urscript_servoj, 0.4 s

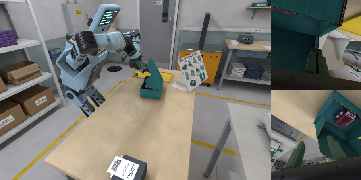R joints 158 34 -116 116 -94 65 39, 536 -131 272, 55 5 -83, -58 74 -34, 53. L joints 139 20 -137 121 -165 76 133, 586 121 130, 93 -2 -36, 1 100 -2, 2. Torso joints 394. Base. Camera 705 -1071 650, -20 83 -51, 97 22 -2
servoj([2.7572, 0.6004, -2.0162, 2.0249, -1.6475, 1.1388, 0.6789]) # right
rq_move(132) # right
servoj([2.4209, 0.3513, -2.3973, 2.1044, -2.8752, 1.3344, 2.3189]) # left
rq_move(250) # left
set_torso([0.394])
set_base([0.000, 0.000, 0.0000])

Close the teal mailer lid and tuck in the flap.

servoj([2.5699, 0.4110, -1.7733, 1.5152, -1.3947, 1.4436, -0.1361]) # right
rq_move(99) # right
servoj([2.4192, 0.3533, -2.3968, 2.0991, -2.8590, 1.3215, 2.3159]) # left
rq_move(255) # left
